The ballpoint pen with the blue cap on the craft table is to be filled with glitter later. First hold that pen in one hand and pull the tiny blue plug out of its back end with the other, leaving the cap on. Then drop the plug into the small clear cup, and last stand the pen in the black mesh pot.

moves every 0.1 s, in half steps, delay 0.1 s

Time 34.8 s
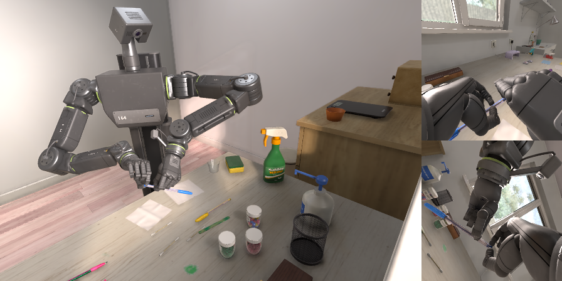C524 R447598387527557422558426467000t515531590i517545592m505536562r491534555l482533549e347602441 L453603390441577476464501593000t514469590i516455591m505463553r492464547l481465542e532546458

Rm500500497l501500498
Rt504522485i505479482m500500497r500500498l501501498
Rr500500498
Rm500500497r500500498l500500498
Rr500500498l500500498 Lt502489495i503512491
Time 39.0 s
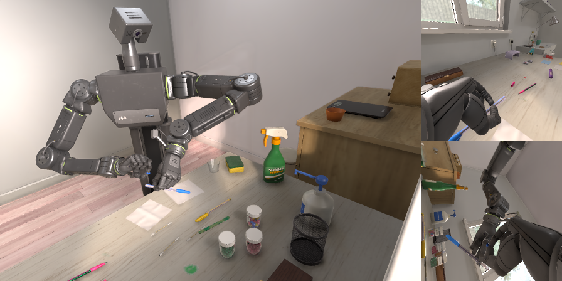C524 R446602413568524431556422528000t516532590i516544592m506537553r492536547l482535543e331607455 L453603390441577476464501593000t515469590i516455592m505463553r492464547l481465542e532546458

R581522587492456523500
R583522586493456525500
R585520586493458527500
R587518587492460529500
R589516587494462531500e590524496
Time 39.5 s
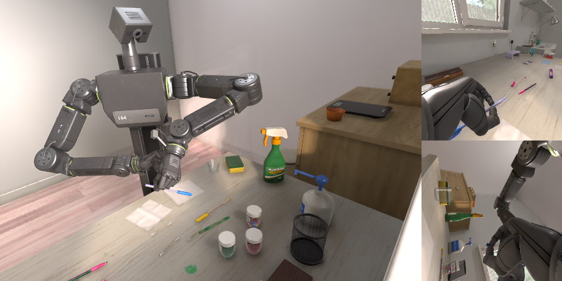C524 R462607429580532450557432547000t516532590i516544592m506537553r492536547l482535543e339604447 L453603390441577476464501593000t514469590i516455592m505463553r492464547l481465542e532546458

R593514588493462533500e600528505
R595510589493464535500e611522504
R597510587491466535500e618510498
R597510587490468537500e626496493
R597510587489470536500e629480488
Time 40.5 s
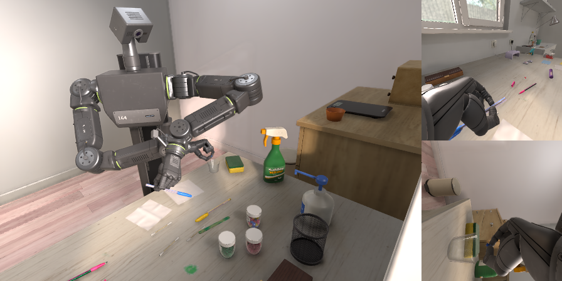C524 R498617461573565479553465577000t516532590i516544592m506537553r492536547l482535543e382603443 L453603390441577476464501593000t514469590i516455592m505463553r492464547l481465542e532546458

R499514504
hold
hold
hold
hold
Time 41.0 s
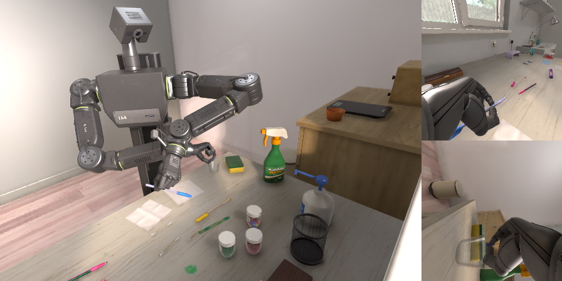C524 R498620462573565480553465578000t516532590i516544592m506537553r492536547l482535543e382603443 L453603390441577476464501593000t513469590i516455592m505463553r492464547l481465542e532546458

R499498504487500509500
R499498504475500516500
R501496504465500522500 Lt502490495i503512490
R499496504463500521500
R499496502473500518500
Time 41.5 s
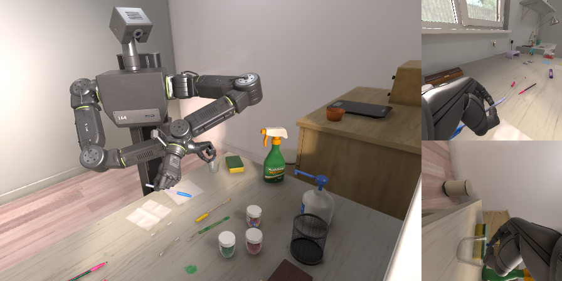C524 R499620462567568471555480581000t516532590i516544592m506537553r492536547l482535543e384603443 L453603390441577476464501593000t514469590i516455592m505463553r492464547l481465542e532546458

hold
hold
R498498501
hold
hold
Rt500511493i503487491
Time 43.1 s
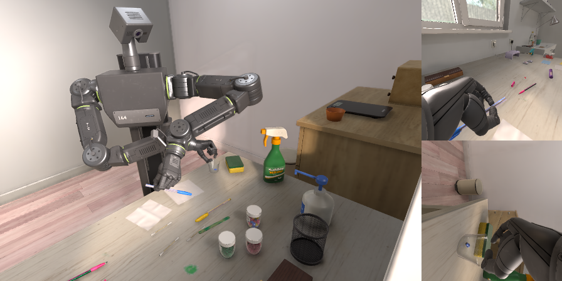C524 R498620462563570465556491583007t515525590i515554592m506537557r492534550l482534545e388601443 L453603390441577476464501593000t514469590i516455592m505463553r492464547l481465542e532546458

Rm500500503r500500504l500500501
R498496501l501499503
R498492501m500500501
R498482501
R499470502e505488489
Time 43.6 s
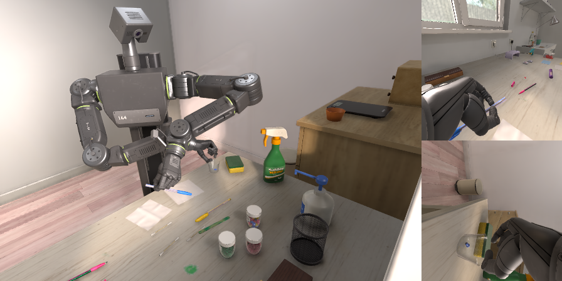C524 R498619462563570465556491583008t514525590i515554592m506537562r492534556l482533550e388601443 L453603390441577476464501593000t514469590i516455592m505463553r492464547l481465542e532546458

R499468502e505486489
R498476501e504490491
Re501494496
hold
hold
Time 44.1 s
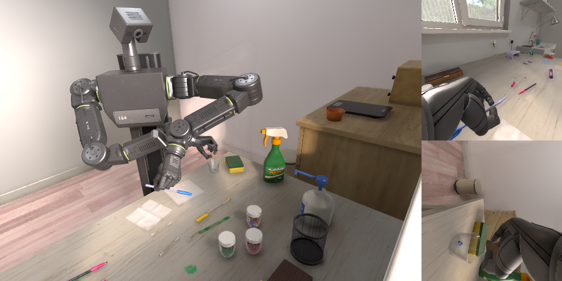C524 R498615462563570465556491583008t514525590i515554592m506537562r492534556l482533550e388599441 L453603390441577476464501593000t514469590i516455592m505463553r492464547l481465542e532546458

hold
R490480499e496482483 L512490487500492500500
R479464493e489466464 L528478472502484501500
R455452482e466462454 L552462451502472501500
R433454470e444460446 L570448436504462501500
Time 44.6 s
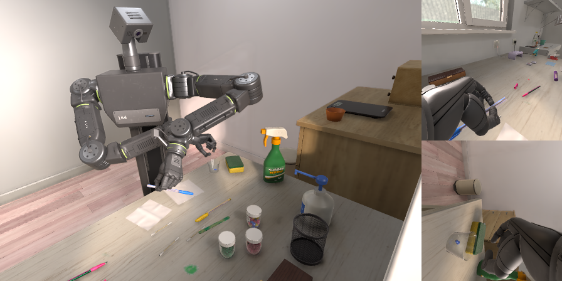C524 R495611460563569465556491583008t514525590i515554592m506537562r492534556l482533550e386595437 L457600386442577473458500591000t514469590i516455592m505463553r492464547l481465542e532544458

R416458464e422464449 L585440427503456503500
R407464459e411468454 L592434425503452505500
R404468456e404472463 L597432428503450505500
R402472456e400472470 L598434432502448507500
R402474456e396472477 L599436437500448506500
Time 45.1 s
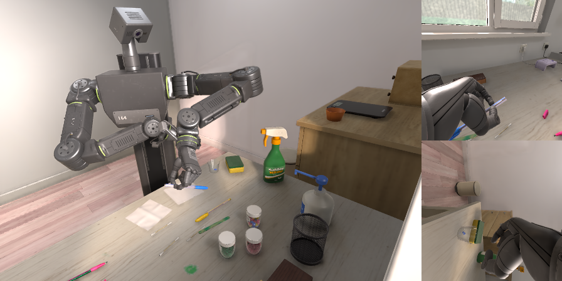C524 R478603452563569465556491582008t514525590i515554592m506537562r492534556l482533550e369589429 L475588371451576457431496572000t514469590i516455592m505463553r492464547l481465542e532538459

R401476458e395470483 L600438441498448508500
R402474456e393468489 L601440446496450507500
R402476456e392466495 L600442449496450509500
R400474455e390460500 L601446454494450509500
R402474456e393458507 L602448458492450508500
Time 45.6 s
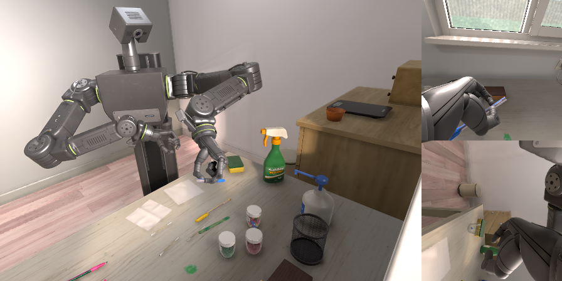C524 R460599444563569465556491583008t514525590i515554592m506537562r492534556l482533550e352584427 L494577359463573443412492547000t514469590i516455592m505463553r492464547l481465542e531535459

R413476461e404460510 L603450461488448507500
R428478469 L604454465486450507500
R452486479500500500500 L603460469484450506500
L604466473484450506500
L604470475483450504500
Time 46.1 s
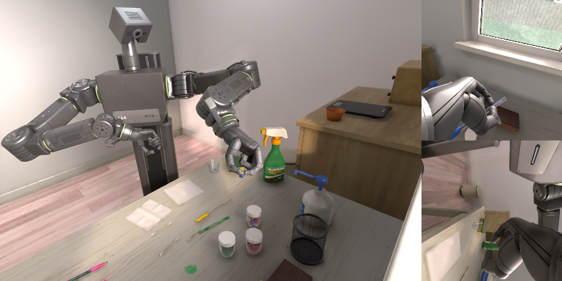C524 R445595438563569465556491583008t514525590i515554592m506537562r492534556l482533550e333577429 L518567350483565426401488512000t514469590i516455592m505463553r492464547l481465542e529534456

L604474480479452501500
L602480483478452498500
L601486487476454496500
L599492493477454492500
L596498496478454490500
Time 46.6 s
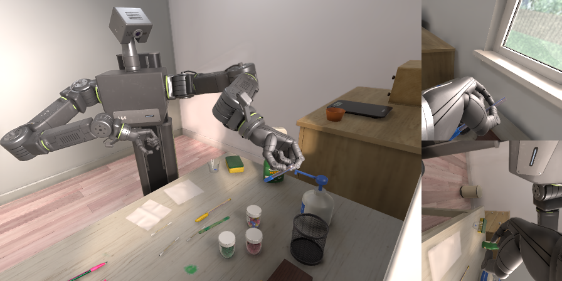C524 R445595437563569465556491583008t514525590i515554592m506537562r492534556l482533550e333577429 L540563346509554416402488482000t514469590i516455592m505463553r492464547l481465542e526536452

L591508499479454486500
L588518502477454484500
L580530504478456480500
L570542508481456477500e450536448
L555554510484456475500e435542440
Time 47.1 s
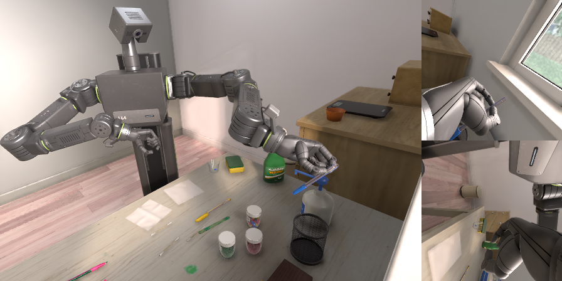C524 R445595437563569465556491583008t514525590i515554592m506537562r492534556l482533550e333577429 L558566345537541416410491456000t514469590i516455592m505463553r492464547l481465542e522540447

L538564512486458474500
L517578513489468479500
L501594513494478484500
L490608514
L486612515
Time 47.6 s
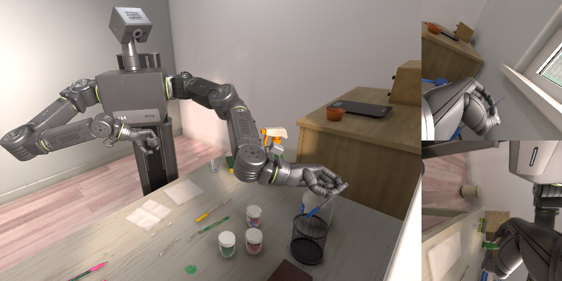C524 R445595437563569465556491583008t514525590i515554592m506537562r492534556l482533550e333577429 L565584347561527426423499436000t514469590i516455592m505463553r492464547l481465542e508554435

L488598513
L491576512
L491556510
L491542510
L494526509
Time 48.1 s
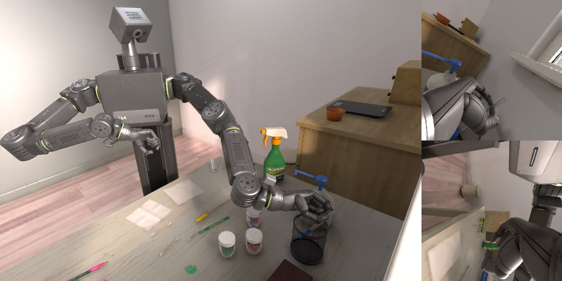C524 R445595437563569465556491583008t514525590i515554592m506537562r492534556l482533550e333577429 L563599349562527426423500436000t514469590i516455592m505463553r492464547l481465542e503563434

hold
hold
hold
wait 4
L498494506
hold
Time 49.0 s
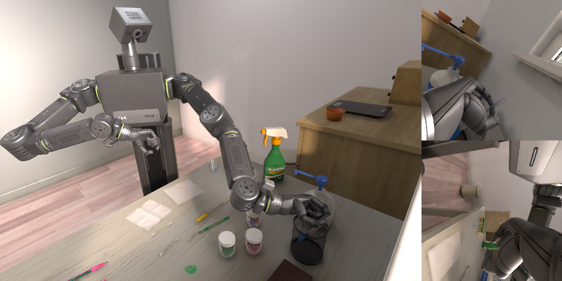C524 R445595437563569465556491583008t514525590i515554592m506537562r492534556l482533550e333577429 L563602349562527426423500436000t514469590i516455592m505463553r492464547l481465542e502565434

hold
hold
hold
Lt501494497i502506495
Lt499500500i500501500
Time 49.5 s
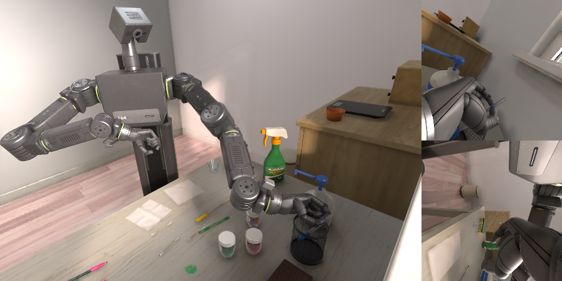C524 R445595437563569465556491583008t514525590i515554592m506537562r492534556l482533550e333577429 L563601349562527426423500436000t515469590i517455591m505463553r492464547l481465542e503565434

Lt500501500i500499500
Lt500502500i499498500
Lt500502500i499498500
Lt500503500i499497500
Lt500508501i498490500m500501504r500502502l500501501
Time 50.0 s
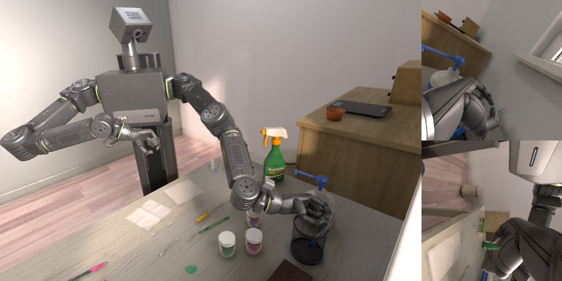C524 R445595437563569465556491583008t514525590i515554592m506537562r492534556l482533550e333577429 L563601349562527426423500436002t514472591i516452592m505463553r492464547l481465542e503565434

Lt499511500i498487500m500500505r500502505l501502504
Lt500508500m500500506r500501504l500501503
Lm500500505l501501505
Lm500500504r500500502
Ll500500503
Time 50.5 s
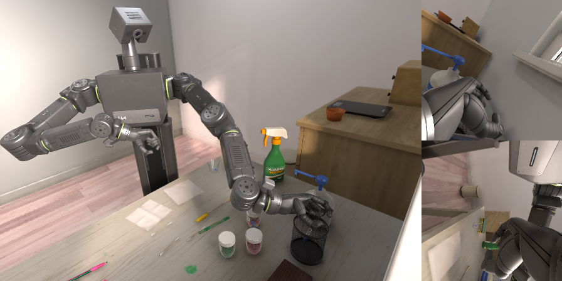C524 R445595437563569465556491583008t514525590i515554592m506537562r492534556l482533550e333577429 L563601349562527426423500436018t514482591i514439592m505463561r492466552l482467548e503565434

Lr500500502
Lm500500501r500500502l500500502
hold
Lr500500502
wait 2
L498476506
L498454506
L498428514
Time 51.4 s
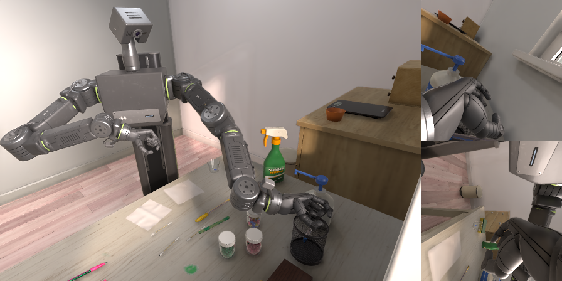C524 R445595437563569465556491583008t514525590i515554592m506537562r492534556l482533550e333577429 L563600349562527426423500436018t514482591i514439592m505463562r492466556l482467550e505562435

L494412523
Re498500499 L486404538e565408537
L480404546e551392536
L479418548e529388530
L485434544e511402521
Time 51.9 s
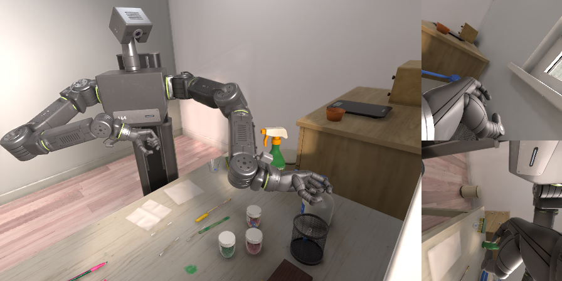C524 R445595437563569465556491583008t514525590i515554592m506537562r492534556l482533550e333577429 L561583354561527426423500436018t514482591i514439592m505463562r492466556l482467550e517543441

L491458533e499432510
Le495464503
hold
hold
hold
